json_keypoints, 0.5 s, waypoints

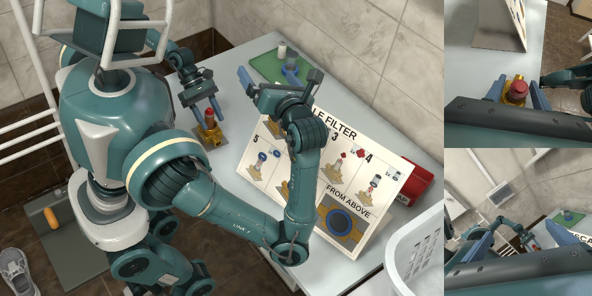R 324 -160 448, 21 97 -12, 91 -24 -33, 110. L 321 84 82, 9 -73 -68, -99 -12 -1, 50. Base. Camera -161 -798 1134, 33 56 -76, 87 -50 0
{"right": {"points": [298.1, -276.6, 462.2, 264.5, -144.6, 469.2, 383.2, -176.1, 426.8]}, "left": {"points": [309.5, 171.4, 163.3, 286.1, 79.9, 81.4, 355.6, 88.3, 82.0]}, "base": [0.0, 0.0, 0.000]}

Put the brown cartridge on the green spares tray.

{"left": {"points": [309.3, 171.4, 163.2, 300.9, 81.6, 81.6, 340.6, 86.5, 82.0]}, "base": [0.0, -0.1, 0.000]}
